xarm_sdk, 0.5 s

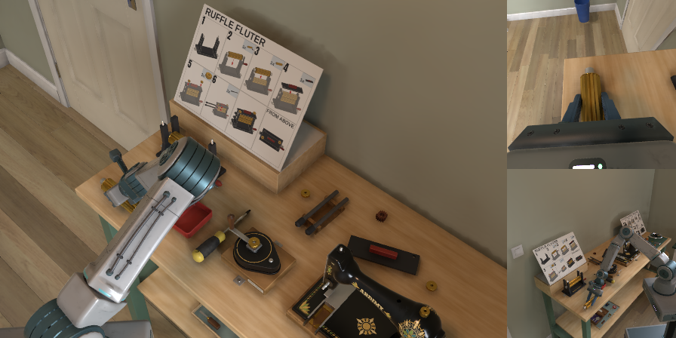R 599 -10 25, 47 44 -76, 69 -73 0, 37. Base. Camera -454 -312 1305, 66 -4 -75, -7 -100 0
arm.set_servo_cartesian([598.6, -10.3, 24.6, 179.7, -40.2, 43.7])
arm.set_gripper_position(282)
base.move(0.0, 0.0, 0.0)

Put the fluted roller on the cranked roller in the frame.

arm.set_servo_cartesian([596.1, -37.1, 103.9, 170.2, -41.1, 47.1])
arm.set_gripper_position(1)
